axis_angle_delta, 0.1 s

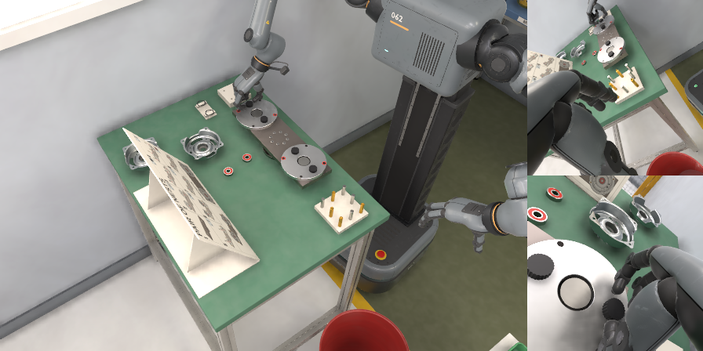R 384 -407 62, 0 0 -100, 98 -22 0, 18, tips 17 22 108, 26 70 109, 6 44 75, -13 40 67. L 449 380 242, 0 0 -100, 0 100 0, 96, tips 17 13 122, 29 -106 123, 6 -107 125, -18 -107 121. Base. Camera 1109 502 1124, -41 -47 -78, -74 68 -3

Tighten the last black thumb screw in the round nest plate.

right position: 0.0 0.0 -0.3; rotation: 0.30 -0.02 -0.95 0.2; gripper: 1.1; thumb: 0.0 0.5 0.0; index: -0.1 -0.5 0.0; middle: 0.0 0.0 0.0; ring: 0.0 0.0 0.0
left position: 0.0 0.0 0.0
base: 0.0 0.0 0.0
